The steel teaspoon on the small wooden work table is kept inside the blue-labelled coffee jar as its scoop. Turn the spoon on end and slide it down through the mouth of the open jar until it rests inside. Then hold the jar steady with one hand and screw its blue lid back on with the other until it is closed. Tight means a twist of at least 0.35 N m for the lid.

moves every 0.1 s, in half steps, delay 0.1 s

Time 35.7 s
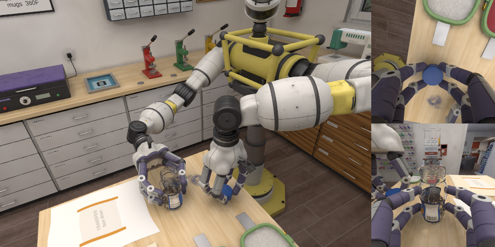C532 R478665399549521416414500449069t530453734i529547734m471549734r471452734e490652575 L527670402500600501426500433033t530528734i529469734m471469734r471529734e644569394

R500500500 L489394499504446501500t499475490i500536485m500536485r500466486e500460516
L485394498504438499500i500537485e489458520
L474400495506430498500e475452523
L460400497506422498500e462446529
L446410494508414498500e449444533
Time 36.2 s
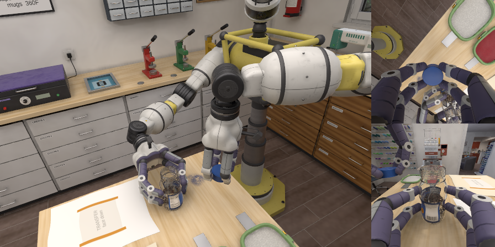C532 R478665399550521416414500449069t530453734i529547734m471549734r471452734e490652575 L523643402497600504471503404033t530528734i529469734m471470734r471529734e644559399

L434430493507408496500e435450534
L425454490507408496500e425458535
L416472490507410496500e418468535
L405488487507410496500e408476536
L399502486507412496500e402488535
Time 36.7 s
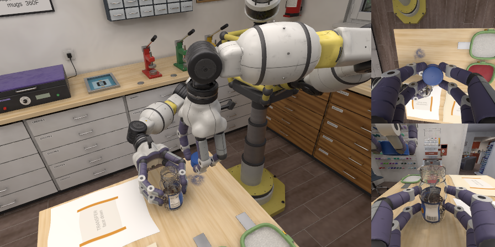C532 R478665399550521416414500449069t530453734i529547734m471549734r471452734e490652575 L504628400496599509551510415033t530528734i529469734m471470734r471529734e627547408

L403512487507420496500
L414518488505432496500e418510527
L431518490502448499500e441524510
L448516491501462502500e461538492
L471512493501478502500e484532488
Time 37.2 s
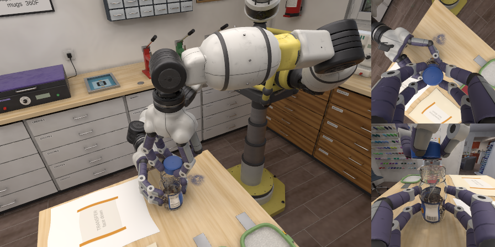C532 R478665399550521416414500449069t530453734i529547734m471549734r471452734e490652575 L482631397495599513592510462033t530528734i529469734m471470734r471529734e602548415

L488506495e499516490
L498502499
hold
hold
hold
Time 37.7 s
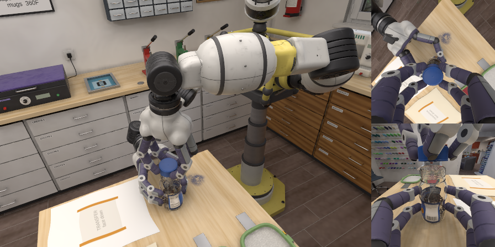C532 R478665399550521416414500449069t530453734i529547734m471549734r471452734e490652575 L479632396493599512594511468033t530528734i529469734m471470734r471529734e600552414

hold
L500500500
hold
hold
L501506502
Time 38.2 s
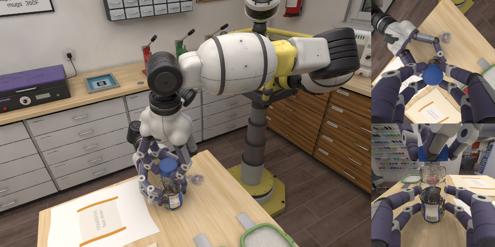C532 R478665399549521416414500449069t530453734i529547734m471549734r471452734e490652575 L479632396493599512594511467033t530528734i529469734m471470734r471529734e600552414

L502510501
L502514501
L500512500
L499510502
L495504505
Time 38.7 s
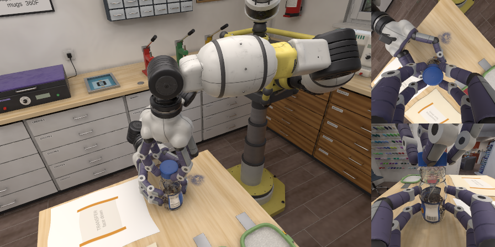C532 R478665399549521416414500449069t530453734i529547734m471549734r471452734e490652575 L480635397493599512594511467033t530528734i529469734m471470734r471529734e601553413

L496502507498500499500e494504502
L494500508493500498500e490506501
L496504507490500494500e487512499
L496506507488500493500e482522495
L498508507487500491500e482526495
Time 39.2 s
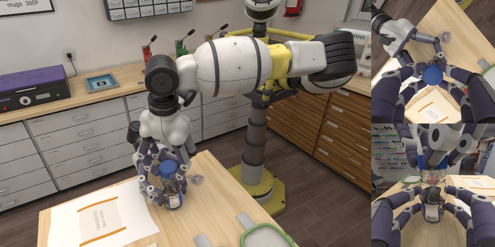C532 R478665399550521416414500449069t530453734i529547734m471549734r471452734e490652575 L479635398496600507594507467033t530528734i529469734m471470734r471529734e599554413

L497510505488500493500e482526495
L499510502493500496500e489518497
L501510498
L501506498
L501502498
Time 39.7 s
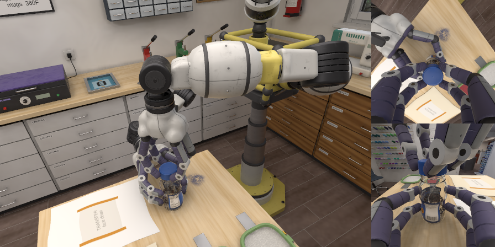C532 R478665399550521416414500449069t530453734i529547734m471549734r471452734e490652575 L479638398500600500594500467033t530528734i529469734m471470734r471529734e596559412

hold
hold
hold
L500500500
hold
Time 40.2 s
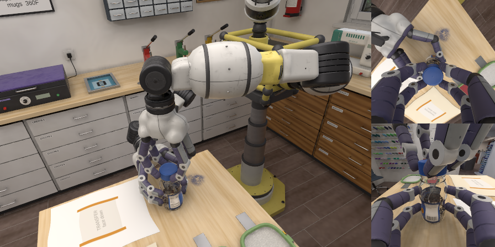C532 R478665399549521416414500449069t530453734i529547734m471549734r471452734e490652575 L479638398500600500594500467033t530528734i529469734m471470734r471529734e596559412

L500502500
L500508500
L500514500
L500514500
L500510500500506500500
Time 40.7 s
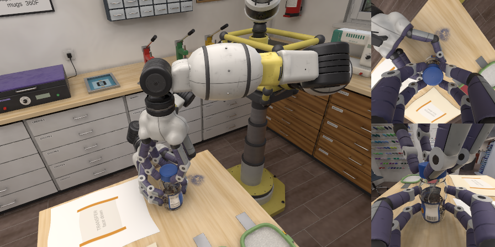C532 R478665399549521416414500449069t530453734i529547734m471549734r471452734e490652575 L479640398500600500594500467033t530528734i529469734m471470734r471529734e596559412

L500506500500530500500
L500506500500558500500e500514492
L500506500500580500500
L500506500500594500500e501522489
L500506500500602500500
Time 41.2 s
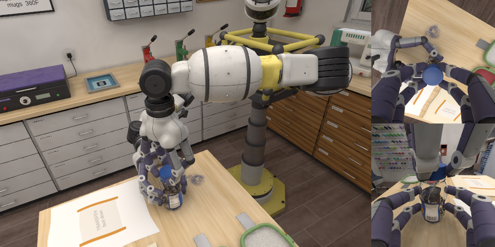C532 R478665399549521416414500450069t530453734i529547734m471549734r471452734e490652575 L479640398500600500571500430033t530528734i529469734m471470734r471529734e596561411

L500506500500602500500e499522490
L501506502500600500500
L502506499498600501500e503520489
L501506502500602500500
L500506500500600500500
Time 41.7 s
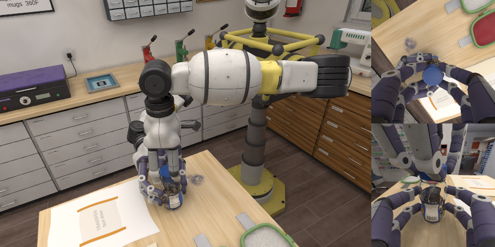C532 R478665399549521416414500450069t530453734i529547734m471549734r471452734e490652575 L479640398500600500488500401033t530528734i529469734m471470734r471529734e596566409

L501506502500600500500e504516493
L502506501500600500500
L502506499500600500500e502520491
L500506500500600500500
L502506499500598500500e500518492
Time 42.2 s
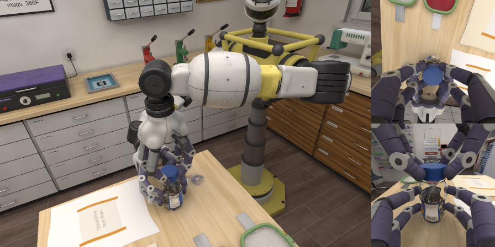C532 R478665399549521416414500450069t530453734i529547734m471549734r471452734e490652575 L478640398500600500415500448033t530528734i529469734m471470734r471529734e596569407

L502506499500600500500
L502506499502600499500
L502506499502600499500
L502506501500600500500
L502506499500602500500
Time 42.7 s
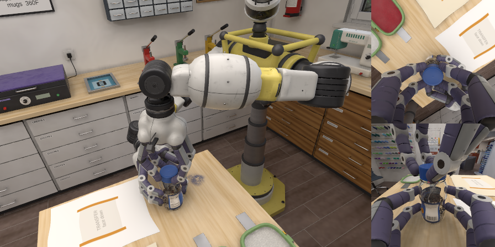C532 R478665399549521416414500450069t530453734i529547734m471549734r471452734e490652575 L478640398500600500406500535033t530528734i529469734m471470734r471529734e595572407

L502506499500600500500
L502506499500600500500
L502506499500600500500
L502506499499602498500
L502506499499598498500
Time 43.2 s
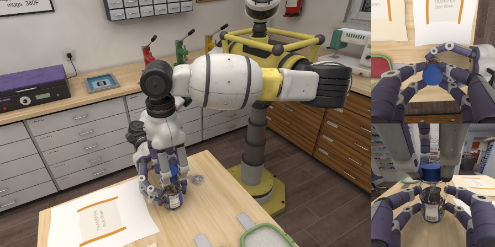C532 R478665399549521416414500450069t530453734i529547734m471549734r471452734e490652575 L479641398499600500469500595033t530528734i529469734m471470734r471529734e596572406

L502506499499588498500e500486506
L502506499500574500500i501537485m501535486r501466486e501466512
L502506499500558500500i501537485m501535486r501466486e504458515
L502506499500542500500i501537485m501535486r501466486e501468512
L502506499499526498500i501537485m501535486r501465486
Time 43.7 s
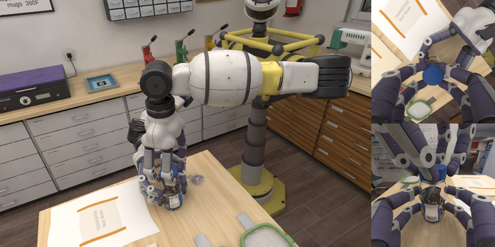C532 R478665399548521415413500450069t530453734i529547734m471548734r471452734e490653576 L479641398499600500534500594033t530528734i529469734m471470734r471529734e596567408

Li501537485m501535486r501465486
Li501537485m501535486r501465486
L502506499500506500500i501537485m501535486r501465486
Li501537485m501535486r501465486
Li501537485m501535486r501465486
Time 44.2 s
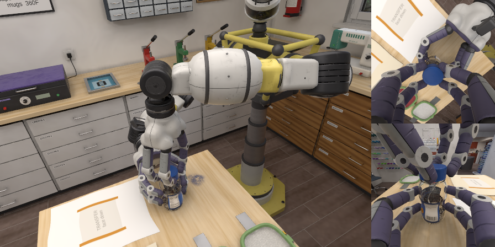C532 R478665399548521415413500451069t530453734i529547734m471548734r471452734e489654576 L479641398499600500539500592033t530528734i529469734m471470734r471530734e596564409

Li501537484m501535486r501465486
Li501537484m501535486r501465486
Ri500461488m500461489r500539488 Lt499481493i501529489m501527490r501473490
Rt500515496i500476494m500476494r500524494 L500504500499504498500t500494498i500510497m500509497r500491497
Rt500491500i500505500m500504500r500496500 L500504500499502498500t500501500i500499500m500499500r500501500
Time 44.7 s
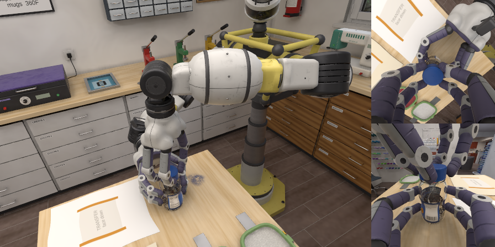C532 R478665399548521415413500451069t530453734i529547734m471548734r471452734e489654576 L479641398499600500539500592033t531528734i529469734m471470734r471530734e596564409

Rt500474501i500526501m500524501r500475501 L502504501500502500500t500503500i500497500m500497500r500503500
R499500504t500472500i500530500m500529500r500472500 L502500499500500500500t499505500i500496500m500495500r500504500
R488494524m500523500 L502476501498502501500t499519500i500483500m500483500r500517500
R473488547t500495499i500508499m500508499r500492499 L505448505497502505500t499529499i500474500m500472500r500525500
R461478569i500501500m500501500r500499500 L519416516490502515500t499523499i500483500m500481500r500518500
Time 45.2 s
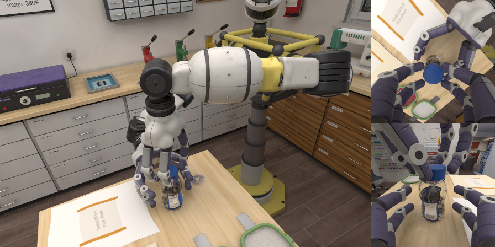C532 R476664401549521415413500450127t530424735i529576734m471576734r471424734e488654577 L479638398499600500539501592061t530543734i529456734m471458734r471542734e596563410

R457468576t500501500 L533404522482500526500t500508500m500492500e600452481
R454460583 L540406524477500531500t500498501e620458475
R456456581 L535418523481500530500e608472479
R457458572 L526440518487500522500
R462464564 L520456511494500516500
